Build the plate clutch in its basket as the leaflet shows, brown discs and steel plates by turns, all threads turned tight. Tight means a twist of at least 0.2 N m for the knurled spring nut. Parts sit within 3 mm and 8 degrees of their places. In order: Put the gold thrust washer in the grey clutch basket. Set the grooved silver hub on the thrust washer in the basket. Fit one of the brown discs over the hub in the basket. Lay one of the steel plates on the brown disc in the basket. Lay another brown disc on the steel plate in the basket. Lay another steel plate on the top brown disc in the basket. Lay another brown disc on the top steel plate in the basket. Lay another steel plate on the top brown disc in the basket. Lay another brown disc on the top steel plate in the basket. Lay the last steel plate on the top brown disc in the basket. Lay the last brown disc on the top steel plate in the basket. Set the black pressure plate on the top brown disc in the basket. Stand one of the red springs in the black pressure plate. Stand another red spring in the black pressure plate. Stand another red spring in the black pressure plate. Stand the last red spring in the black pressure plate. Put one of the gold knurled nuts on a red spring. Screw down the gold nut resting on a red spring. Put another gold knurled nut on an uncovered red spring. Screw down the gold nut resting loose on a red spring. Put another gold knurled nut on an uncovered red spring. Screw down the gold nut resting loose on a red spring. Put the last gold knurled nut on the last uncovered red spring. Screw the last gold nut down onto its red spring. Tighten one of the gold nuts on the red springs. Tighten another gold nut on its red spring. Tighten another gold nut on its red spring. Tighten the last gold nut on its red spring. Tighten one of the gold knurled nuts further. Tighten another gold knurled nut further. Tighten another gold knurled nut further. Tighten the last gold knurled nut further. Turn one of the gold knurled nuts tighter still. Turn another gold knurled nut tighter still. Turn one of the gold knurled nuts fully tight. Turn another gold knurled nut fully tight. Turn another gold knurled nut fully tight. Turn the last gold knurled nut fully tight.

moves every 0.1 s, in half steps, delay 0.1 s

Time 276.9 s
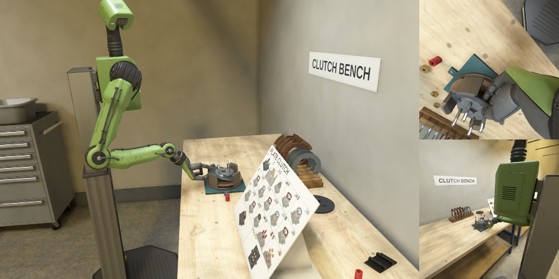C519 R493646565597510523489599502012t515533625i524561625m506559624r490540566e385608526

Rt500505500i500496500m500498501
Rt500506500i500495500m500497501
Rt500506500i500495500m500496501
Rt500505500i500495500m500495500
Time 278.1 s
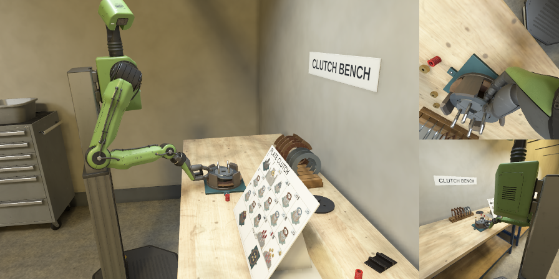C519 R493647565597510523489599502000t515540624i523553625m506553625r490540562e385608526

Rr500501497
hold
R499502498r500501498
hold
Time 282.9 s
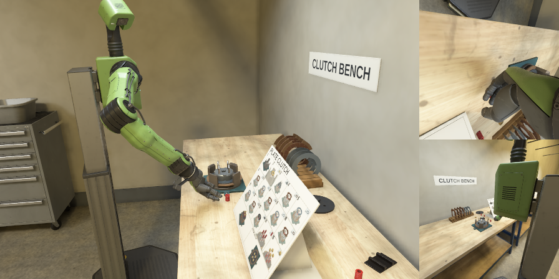C519 R502651513584552485480557580013t515533624i524560625m506560625r490540566e427556479

R534486433540534534500
R537474433540536537500
R540460433538538538500
R544446435536538538500
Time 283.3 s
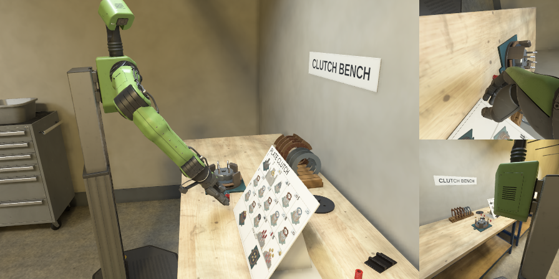C519 R509648499565575485491527596013t515533624i524560625m506560625r490540566e439546480

R547434435531540536500
R551424443528542532500
R553416451525542529500
R552416460521538521500
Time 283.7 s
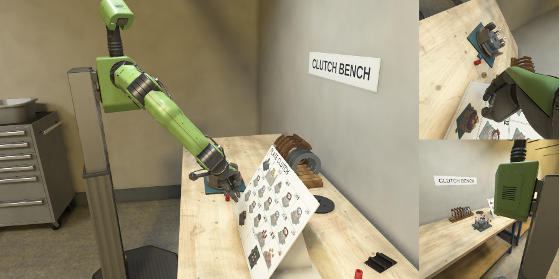C519 R518635486540591488516506599013t515533624i524560625m506560625r490540566e448539483

R546420468517534517500
R537436478513526512500
R525456486508518509500
R513478494504510505500
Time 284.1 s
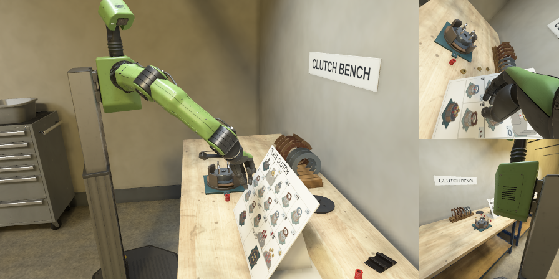C519 R527620480527596492537497593013t515533624i524560625m506560625r490540566e454533485

hold
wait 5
R498500501
hold
hold
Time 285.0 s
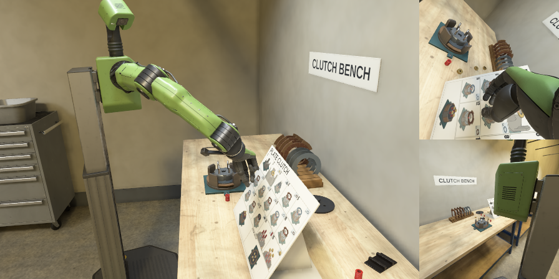C519 R528618480525596492540497592013t515533624i524560625m506560625r490540566e455533486

hold
B496500505
B486500518
R500498503 B473499536
B461498552
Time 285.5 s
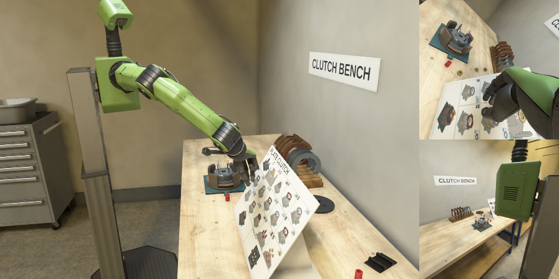C519 R529618483525597493537497593013t515533624i524560625m506560625r490540566e455533486

R495494504 B454497561
B453497561
B458498554
B468499540
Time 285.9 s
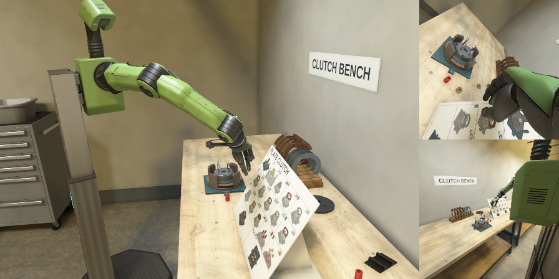C519 R528617503526596498520497598013t515533624i524560625m506560625r490540566e456532493

R504504498 B482500522
B498500512
R502502499 B512500516
R504502505 B524500532
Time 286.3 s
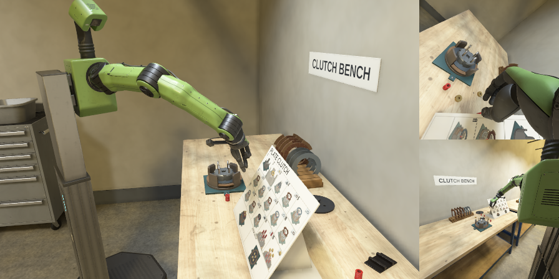C519 R527618510527596500514497599013t515533624i524560625m506560625r490540566e455532496

B534501548
R507500510 B543502561
B549503570
B552503574
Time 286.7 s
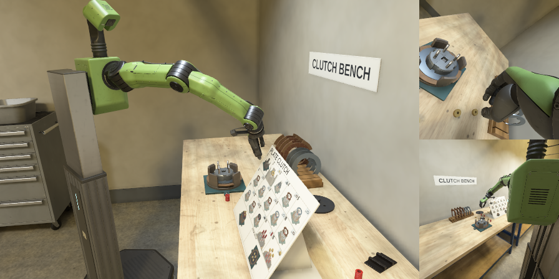C519 R548618545526596504499496600013t515533624i524560625m506560625r490540566e475532516

R499500504 B551504574
B549503570
B544503561
B536502549
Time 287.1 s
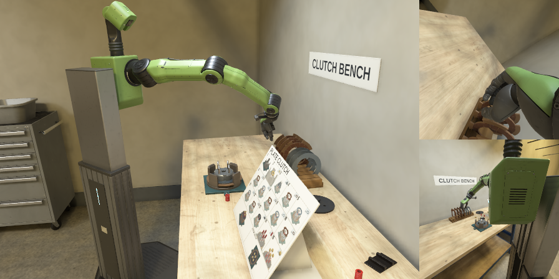C519 R569618600525597508479497598013t515533624i524560625m506560625r490540566e503532557

B525501536
R496496492 B514501519
R496496488
hold
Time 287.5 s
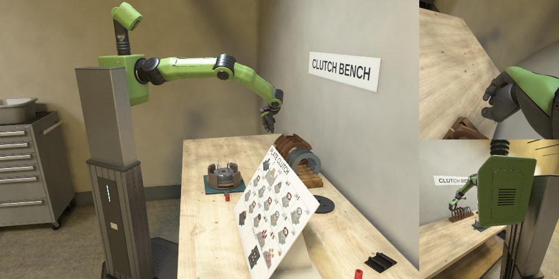C519 R574618625524597510470497595013t515533624i524560625m506560625r490540566e514532580

hold
R500500500
hold
hold
